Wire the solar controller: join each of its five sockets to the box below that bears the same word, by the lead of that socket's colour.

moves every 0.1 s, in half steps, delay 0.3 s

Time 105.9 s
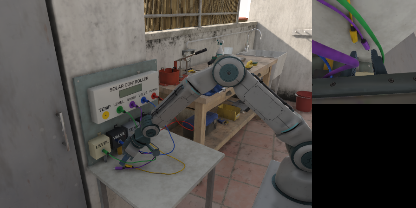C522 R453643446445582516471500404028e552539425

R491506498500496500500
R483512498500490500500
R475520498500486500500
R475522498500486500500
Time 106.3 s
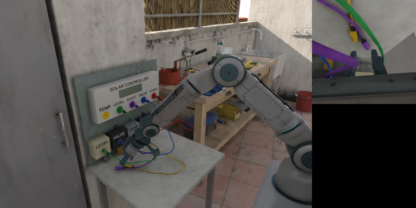C522 R453643446445582516471500404028e552539425

R481524499500490502500
R490522501500494502500
R496522499500498500500
R498518499
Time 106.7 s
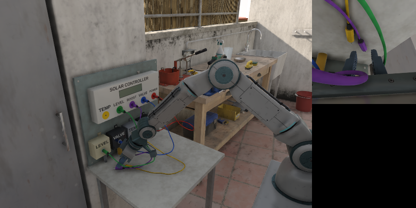C522 R449647446444582512479500402028e550543430

R498512500
hold
R500500500
R500500498500500500472
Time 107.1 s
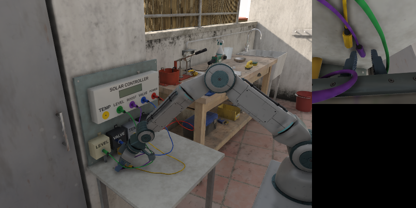C522 R447652446444582511482500402028e548547431

hold
R500500500
hold
hold
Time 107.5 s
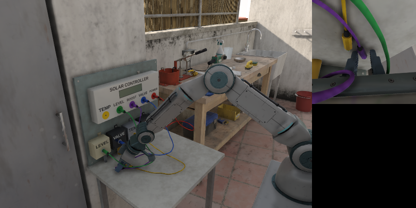C522 R447652446443582511482500402014e547547431

hold
R511486495
R522468488
R536446481
R547436476500502500500
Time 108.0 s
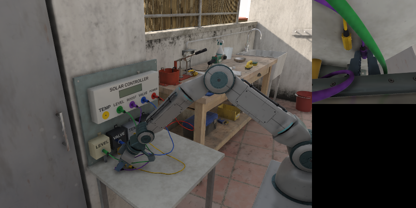C522 R447652446444582511482500402012e547547431

R548438480e551444483
R544448487500504500500e548454488
R542456494500506498500
R544456495500506498500
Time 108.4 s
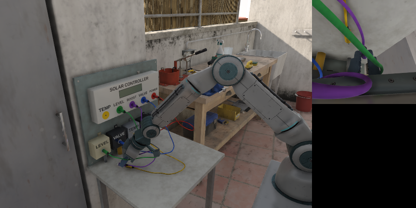C522 R452644443443582511482500402012e554537428

R547458498500506500500
R546462503500506500500
R547464507500506500500
R550464510500508500500
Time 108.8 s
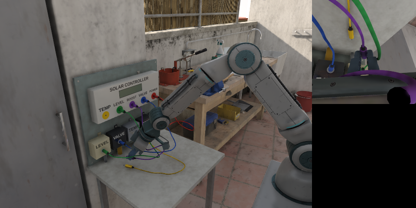C522 R463632440444582513478500402012e565528425

R550466512500508498500
R547470515500508498500
R549474521500510500500
R551474524500510500500
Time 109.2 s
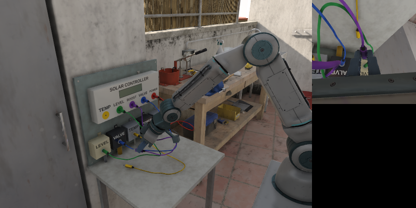C522 R474624441444582516473500404012e575521422

R550476525500510500500
R546482528500510498500
R547484529500510498500
R550484535500510500500
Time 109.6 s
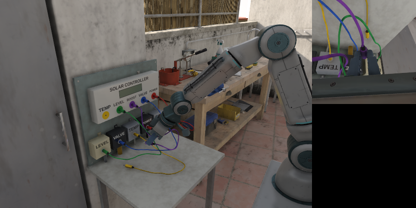C522 R484618445446582519467500406012e585516420

R549486537500512500500
R543490539500512500500
R539494542500510498500
R540496546500510498500
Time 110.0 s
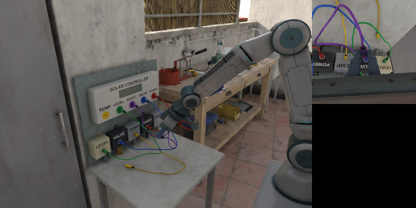C522 R493614450448582522461500408012e593513418

R539498548500512500500
R536500551500512500500
R531502550502510500500
R529506548500510500500
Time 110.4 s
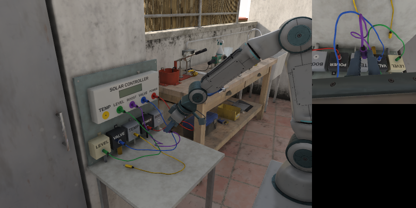C522 R503612460450582527453500412012e598512418

R525508551500510500500
R523510558500510500500
R517514558500510500500
R511516553500510500500
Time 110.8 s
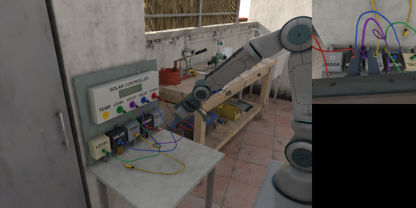C522 R510613471452582531446500416012e600511420

R505516554500508500500
R502520557500508500500
R498522558500508500500
R493524555502506500500
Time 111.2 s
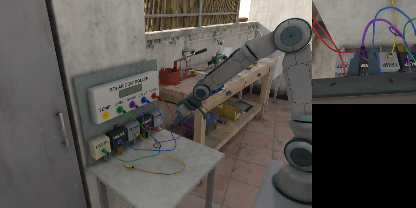C522 R514616483455582534440500420012e598513425

R488524552502506500500
R484524551
R476526551500504500500
R472530552
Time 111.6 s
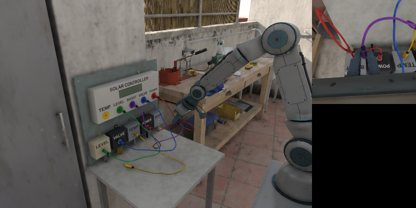C522 R513620495457582537436500424012e593516432

R464534552500502500500
R462534553
R468528543
R477520531
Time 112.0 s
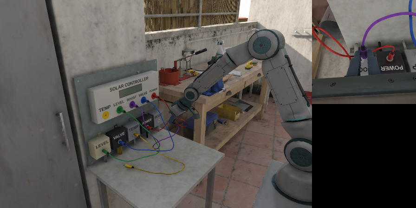C522 R509625505458582538433500425012e587522441

R487508516
R495502505
hold
hold
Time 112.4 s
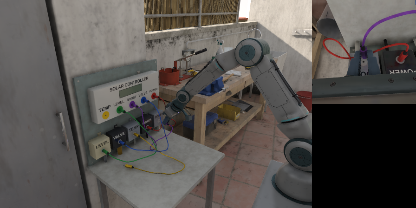C522 R502632515458583538433500426012e580529449

hold
hold
R492494492
R484488485
R476482479
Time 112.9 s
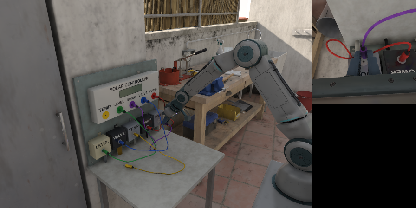C522 R501633516458582538433500426012e580530450

R473480474
R471478474
R473478474
R476482477
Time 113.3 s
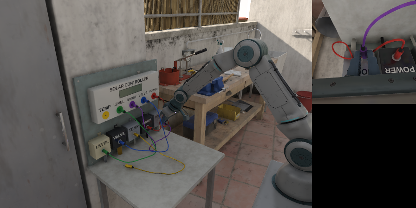C522 R498631513458582538433500426012e578529447

R482486484
R498498500
R514510515
R525520527
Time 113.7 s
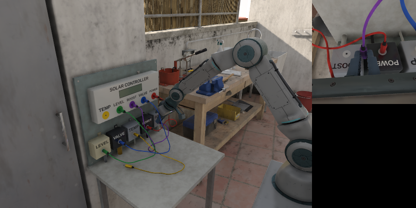C522 R492626508458582538433500426012e576528442

R528524530
R528522528
R525518525
R521516519
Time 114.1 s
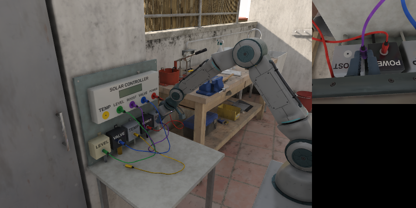C522 R493627509458582538433500426012e576528444

R518514514
R512508507
hold
hold
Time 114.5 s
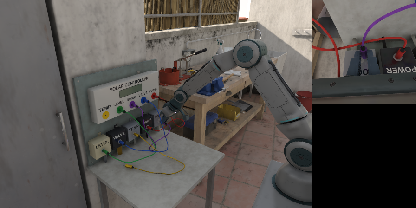C522 R499632515458582538433500426012e579530449

hold
hold
hold
R500496506498500499500
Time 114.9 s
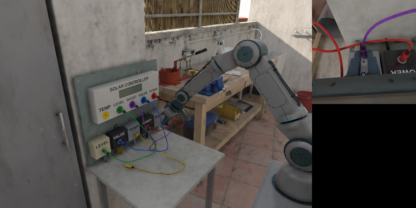C522 R501633516458582538433500426012e579530450

R497494511
R495496514
R490498511
R486500512
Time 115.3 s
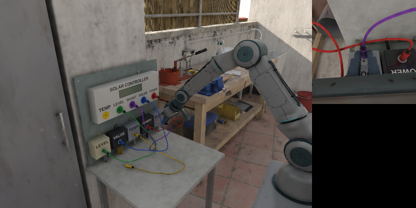C522 R501633516458583538433500426012e580530450

R485500514
R483500515
R482498519
R479500522e492516517
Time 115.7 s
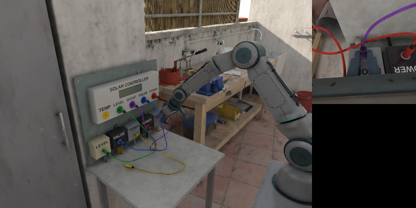C522 R499632519459583537433500426012e579532452

R475498525e492516517
R477498522e492512510
R484496517e495506503
Re496504501
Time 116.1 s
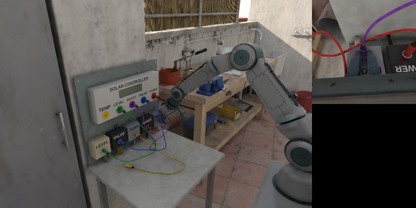C522 R497632521460584536433500426013e578534455

hold
hold
R488496511
R494496508
R500496502
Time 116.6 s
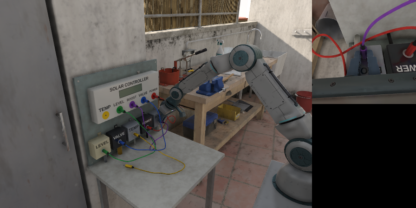C522 R496633522461585535433500426012e577535456

R503494497
R505496497
hold
hold
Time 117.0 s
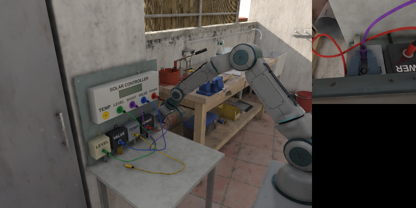C522 R496633522459584537433500426012e578534455

R502496500500500498516
R500496502
hold
hold
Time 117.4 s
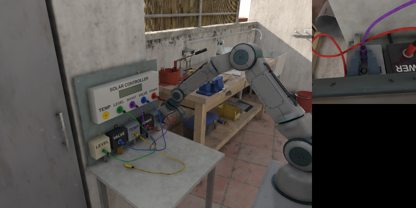C522 R496633522458583537433500426012e578534454

hold
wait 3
R508484492
R518470483
R530460470
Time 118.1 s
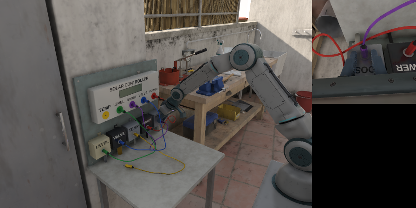C522 R496632522459583537433500426028e578534454

R535460460
R537466458
R535474458
R532478455
